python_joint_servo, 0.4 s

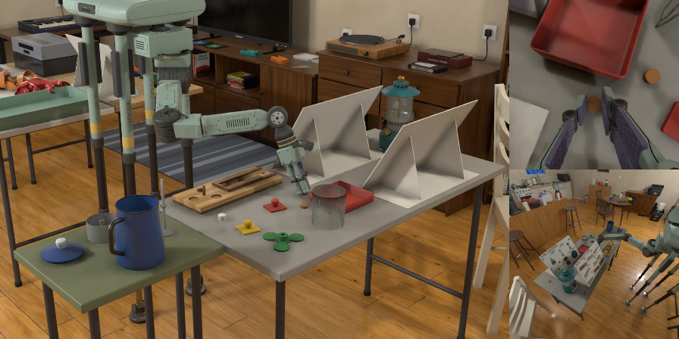R joints 46 79 -83 93 -112 76 28, 868 34 26, 39 13 -91, 31 -95 0, 23. Torso joints 618. Base. Camera 2292 -1525 920, -68 64 -37, 69 73 0
arm.servo_j([0.798, 1.374, -1.447, 1.620, -1.961, 1.329, 0.496])
arm.gripper.move(0.023)
torso.move(0.618)
base.move(0.000, 0.000, 0.000)

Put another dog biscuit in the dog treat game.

arm.servo_j([0.879, 1.411, -1.406, 1.765, -1.960, 1.386, 0.624])
arm.gripper.move(0.017)
